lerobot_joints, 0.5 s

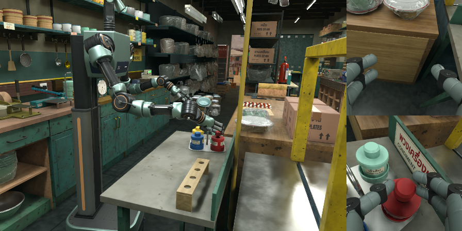R joints 26 16 66 62 -59 12, 691 -229 104, 61 58 -54, 77 -60 22, 25, tips 0 -22 146, 12 19 146, -12 22 147. L joints -14 23 128 17 -56 98, 515 269 165, 81 -12 -57, -14 -99 0, 76, tips 0 47 145, 12 -46 147, -12 -46 147. Torso joints 778. Base. Camera 589 -1471 461, -10 97 -23, 99 11 3
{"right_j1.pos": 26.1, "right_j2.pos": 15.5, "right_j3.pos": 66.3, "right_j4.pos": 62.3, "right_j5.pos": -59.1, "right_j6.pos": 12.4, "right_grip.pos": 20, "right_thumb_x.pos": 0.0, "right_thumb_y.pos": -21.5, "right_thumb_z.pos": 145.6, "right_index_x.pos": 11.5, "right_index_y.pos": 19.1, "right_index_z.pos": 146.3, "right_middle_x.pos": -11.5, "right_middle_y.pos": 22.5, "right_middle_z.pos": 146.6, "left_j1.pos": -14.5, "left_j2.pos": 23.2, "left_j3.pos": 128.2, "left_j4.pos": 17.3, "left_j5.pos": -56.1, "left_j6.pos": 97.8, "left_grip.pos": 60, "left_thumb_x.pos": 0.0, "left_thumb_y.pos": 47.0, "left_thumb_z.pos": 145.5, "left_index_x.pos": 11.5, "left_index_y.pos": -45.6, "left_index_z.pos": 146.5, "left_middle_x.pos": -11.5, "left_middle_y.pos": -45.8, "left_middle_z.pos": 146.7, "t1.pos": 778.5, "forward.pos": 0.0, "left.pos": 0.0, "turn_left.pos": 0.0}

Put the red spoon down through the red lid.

{"right_j1.pos": 26.1, "right_j2.pos": 15.3, "right_j3.pos": 64.0, "right_j4.pos": 63.2, "right_j5.pos": -57.9, "right_j6.pos": 10.0, "right_grip.pos": 8, "right_thumb_x.pos": 0.0, "right_thumb_y.pos": -19.0, "right_thumb_z.pos": 144.9, "right_index_x.pos": 11.5, "right_index_y.pos": 19.0, "right_index_z.pos": 146.4, "right_middle_x.pos": -11.5, "right_middle_y.pos": 18.4, "right_middle_z.pos": 145.6, "left_j1.pos": -14.5, "left_j2.pos": 23.2, "left_j3.pos": 128.2, "left_j4.pos": 17.3, "left_j5.pos": -56.1, "left_j6.pos": 97.7, "left_grip.pos": 60, "left_thumb_x.pos": 0.0, "left_thumb_y.pos": 47.3, "left_thumb_z.pos": 145.5, "left_index_x.pos": 11.5, "left_index_y.pos": -45.9, "left_index_z.pos": 146.5, "left_middle_x.pos": -11.5, "left_middle_y.pos": -45.9, "left_middle_z.pos": 146.5, "t1.pos": 778.5, "forward.pos": -0.1, "left.pos": 0.1, "turn_left.pos": 0.0}
